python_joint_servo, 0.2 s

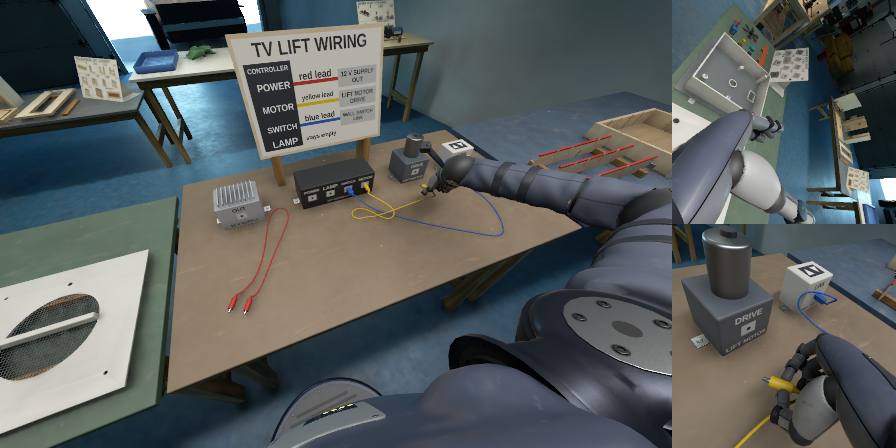R joints 63 79 -81 97 41 -56 109, 554 -526 54, 32 16 -93, 43 -90 -1, 2, tips 17 34 106, 19 57 108, 6 44 68, -10 41 60, -21 40 54. L joints 30 105 4 133 -127 90 0, 451 470 479, 99 10 -11, 13 -91 40, 96, tips 15 12 123, 21 -106 124, 4 -106 125, -13 -107 122, -28 -104 102. Torso joints 695. Base. Head -22 49. Camera 122 -29 563, 61 -24 -76, -37 -93 0
right.servo_j([1.101, 1.375, -1.406, 1.689, 0.711, -0.983, 1.895])
right.gripper.move(0.002)
right.move_thumb(0.017, 0.034, 0.106)
right.move_index(0.019, 0.057, 0.108)
right.move_middle(0.006, 0.044, 0.068)
right.move_ring(-0.010, 0.041, 0.060)
right.move_little(-0.021, 0.040, 0.054)
left.servo_j([0.516, 1.834, 0.065, 2.317, -2.212, 1.567, 0.007])
left.gripper.move(0.096)
left.move_thumb(0.015, 0.012, 0.123)
left.move_index(0.021, -0.106, 0.124)
left.move_middle(0.004, -0.106, 0.125)
left.move_ring(-0.013, -0.107, 0.122)
left.move_little(-0.028, -0.104, 0.102)
torso.move(0.695)
base.move(0.000, 0.000, 0.000)
head.move(-0.380, 0.861)

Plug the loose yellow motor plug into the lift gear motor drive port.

right.servo_j([1.095, 1.321, -1.389, 1.645, 0.681, -1.101, 2.020])
right.gripper.move(0.000)
right.move_thumb(0.018, 0.036, 0.105)
right.move_index(0.019, 0.054, 0.106)
right.move_ring(-0.010, 0.042, 0.060)
